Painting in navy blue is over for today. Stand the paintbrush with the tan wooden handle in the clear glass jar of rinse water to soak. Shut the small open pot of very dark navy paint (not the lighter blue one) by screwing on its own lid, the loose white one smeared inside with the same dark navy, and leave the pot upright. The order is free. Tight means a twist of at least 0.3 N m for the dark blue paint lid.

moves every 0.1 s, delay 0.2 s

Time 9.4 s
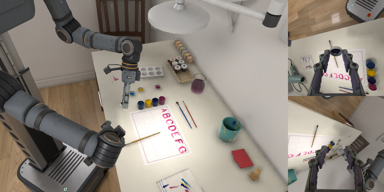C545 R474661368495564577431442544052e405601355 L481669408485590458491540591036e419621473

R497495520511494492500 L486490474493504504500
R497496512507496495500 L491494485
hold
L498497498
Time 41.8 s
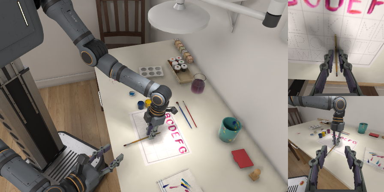C545 R474671349560524577578503438050e373642350 L509705394484599493539500408014e450628439

L498500501
hold
hold
hold
hold
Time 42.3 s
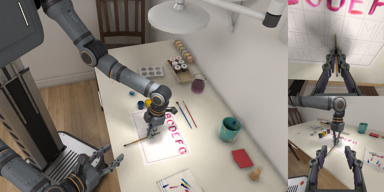C545 R474671349560524577578503438050e373642350 L508705394484599493539500408005e450628440

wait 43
L499490501
L499481501
L499474501
L499473501
L498481501
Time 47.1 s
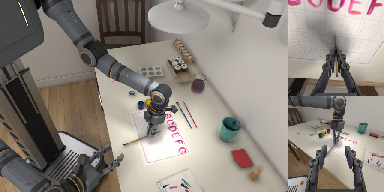C545 R474671349560524577578503438050e373642350 L509702394484599493539500408005e449629440

L499489500
hold
hold
hold
